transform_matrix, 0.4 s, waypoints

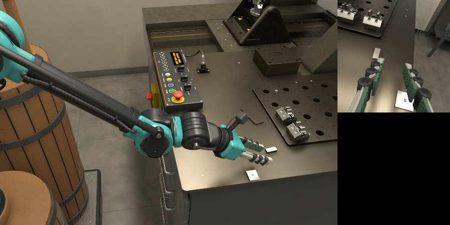R 240 824 56, -6 84 -54, 100 7 0, 38. Camera 773 464 709, -75 12 -65, 16 99 0
matrix: -0.034 0.998 -0.060 0.240 0.543 0.069 0.837 0.824 0.839 -0.004 -0.544 0.056; gripper: 0.038

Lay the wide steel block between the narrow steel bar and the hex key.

matrix: -0.021 0.999 -0.027 0.274 0.544 0.034 0.838 0.783 0.839 0.003 -0.544 0.042; gripper: 0.053
